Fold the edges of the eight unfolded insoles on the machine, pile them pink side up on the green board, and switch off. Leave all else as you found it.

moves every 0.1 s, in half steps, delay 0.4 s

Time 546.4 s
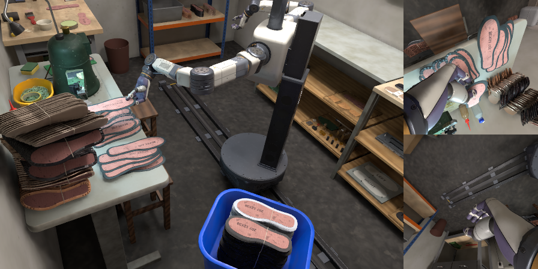C541 R572705803427531561523595480021t515529625i521565625m504565625r488565622l472567609e675660752 L429700536436499423490401510000t515462624i521448625m504448625r487450621l472450609e512662525

L501502498
hold
hold
L500502500
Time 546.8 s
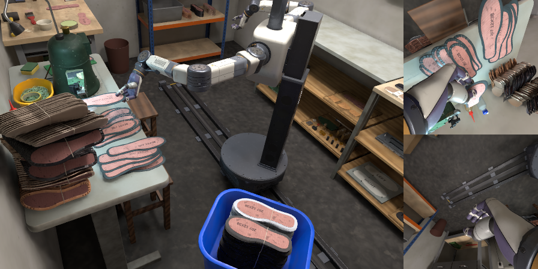C541 R572705803427531561523595480021t515529625i521565625m504565625r488565622l472567609e675660752 L423697537433498426491401511000t515462624i521448625m504448625r487450621l472450609e511662526

hold
hold
hold
hold
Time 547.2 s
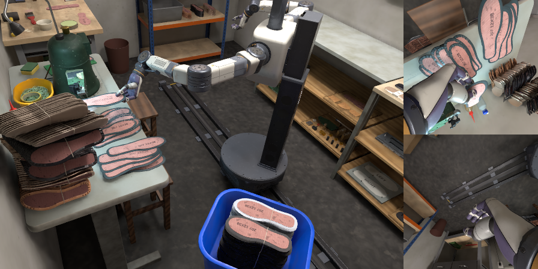C541 R572705803427531561523595480021t515529625i521565625m504565625r488565622l472567609e675660752 L423698537433498426491401511000t515462624i521448625m504448625r487450621l472450609e511662526

hold
hold
Lt500488496i499508497
hold
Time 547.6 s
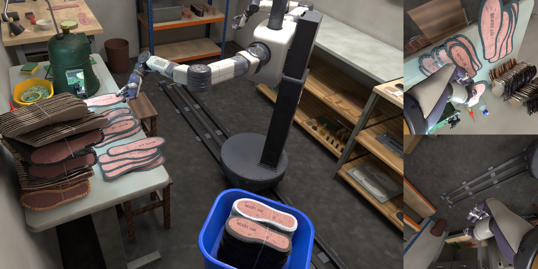C541 R572705803427531561523595480021t515529625i521565625m504565625r488565622l472567609e675660752 L423698537433498426491401511000t515462624i521448625m504448625r487450621l472450609e511662526

hold
hold
hold
hold
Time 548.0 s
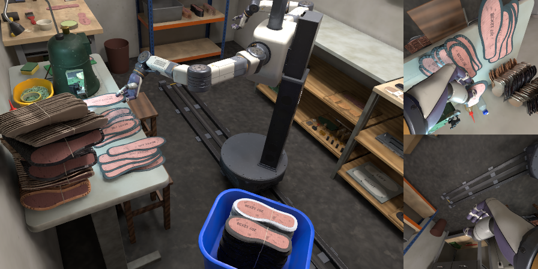C541 R572705803427531561523595480021t515529625i521565625m504565625r488565622l472567609e675660752 L423698537433498426491401511000t515462624i521448625m504448625r487450621l472450609e511662526

hold
hold
hold
hold
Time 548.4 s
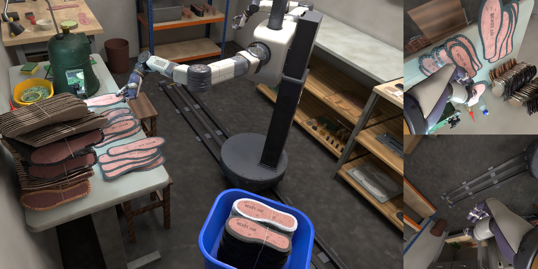C541 R572705803427531561523595480021t515529625i521565625m504565625r488565622l472567609e675660752 L423698537433498426491401511000t515463624i521448625m504448624r487450621l472450609e511662526

hold
hold
hold
hold
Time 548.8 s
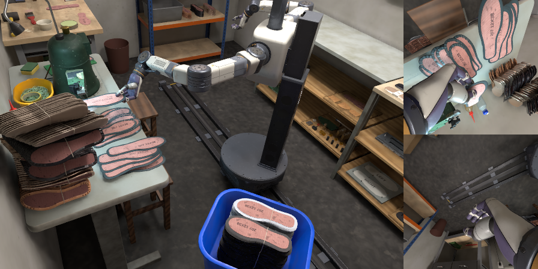C541 R572705803427531561523595480021t515529625i521565625m504565625r488565622l472567609e675660752 L423698537433498426491401511000t515463624i521448625m504448624r487450621l472450609e511662526

hold
hold
hold
hold
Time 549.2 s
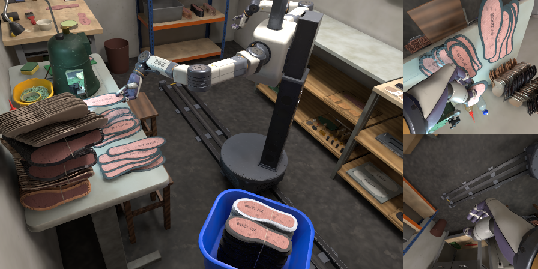C541 R572705803427531561523595480021t515529625i521565625m504565625r488565622l472567609e675660752 L423698537433498426491401511000t515463624i521448625m504448624r487450621l472450609e511662526

hold
hold
hold
hold
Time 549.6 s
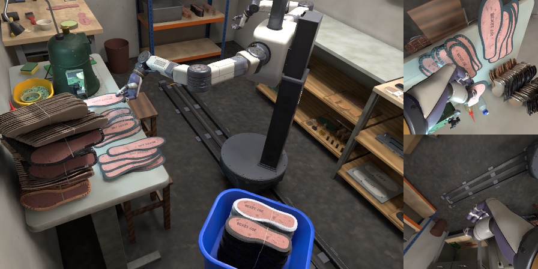C541 R572705803427531561523595480021t515529625i521565625m504565625r488565622l472567609e675660752 L423698537433498426491401511000t515463624i521448625m504448624r487450621l472450609e511662526

hold
L480502502497506508500
L460504505497512514500
L449506508496514518500
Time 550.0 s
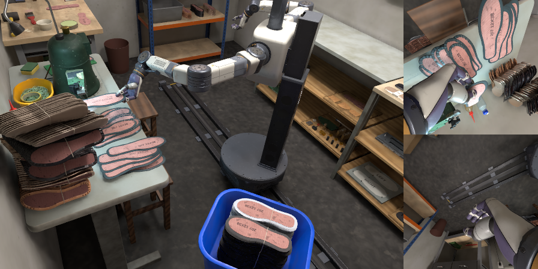C541 R572705803427531561523595480021t515529625i521565625m504565625r488565622l472567609e675660752 L423698537433498426491401511000t515463624i521448625m504448624r487450621l472450609e511662526

L450504510496514518500
L465504515498510512500
L483502519
L494504517499502502500
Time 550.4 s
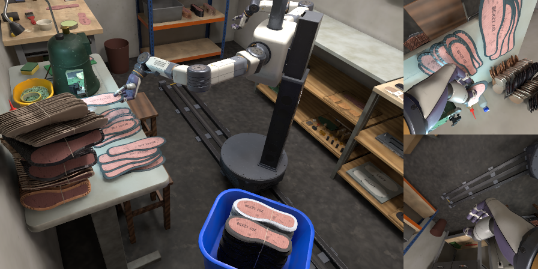C541 R572705803427531561523595480021t515529625i521565625m504565625r488565622l472567609e675660752 L418698537430493429497401512000t515463624i521448625m504448624r487450621l472450609e510663528

L499508510
L501508504
L500504506
L499502508
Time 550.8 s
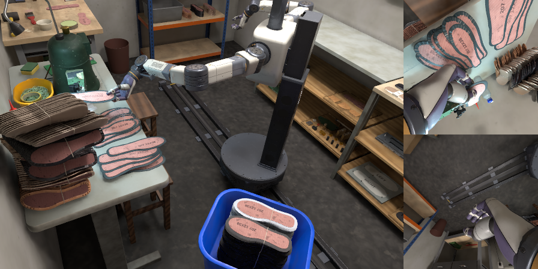C541 R572705803427531561523595480021t515529625i521565625m504565625r488565622l472567609e675660752 L412699540427487433505401514000t515463624i521448625m504448624r487450621l472450609e508663530

L498500512
L496500511t500487495r501501500
L496500511
L497500509
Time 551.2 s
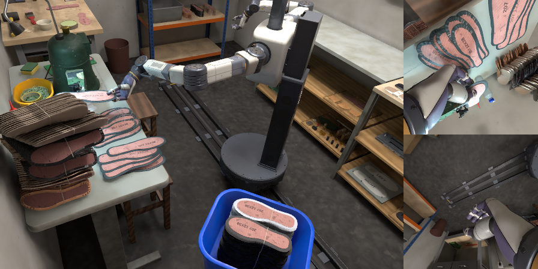C541 R572705803427531561523595480021t515529625i521565625m504565625r488565622l472567609e675660752 L412700542426487434505401514000t515463624i521448625m504448624r487450621l472450609e507664531

L499500510
L499500510500502500500
L499502510
L505500510
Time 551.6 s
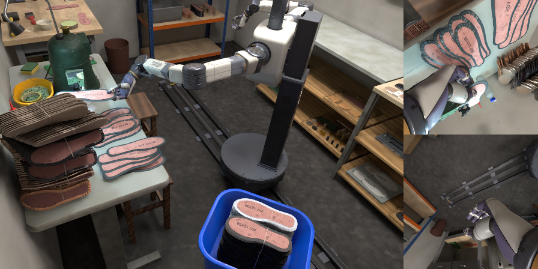C541 R572705803427531561523595480021t515529625i521565625m504565625r488565622l472567609e675660752 L411700544426487434505401514000t515463624i521448625m504448624r488450622l472450609e506664532

L513500511
L518500508
L521500507e504494495
L518500508500498500500
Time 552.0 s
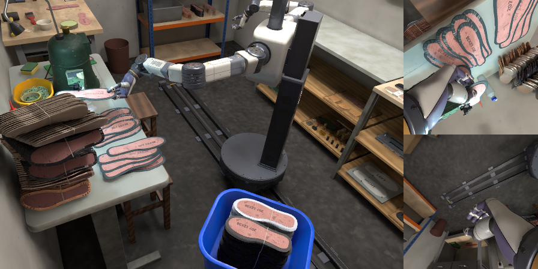C541 R572705803427531561523595480021t515529625i521565625m504565625r488565622l472567609e675660752 L411700546426487434505401514000t515463624i521448625m504448624r488450622l472450609e505664533

L518500508
L520502505500500500500
L522500499500504500500
L522500491500508500500
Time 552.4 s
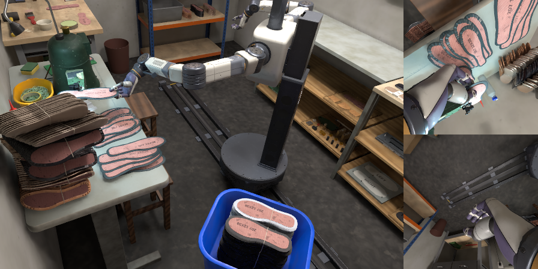C541 R572705803427531561523595480021t515529625i521565625m504565625r488565622l472567609e675660752 L414700548426487434505401514000t515463624i521448625m504448624r488450622l472450609e506663533

L521500488500512500500
L521502482500514500500
L521500478500516500500
L521502471500516500500
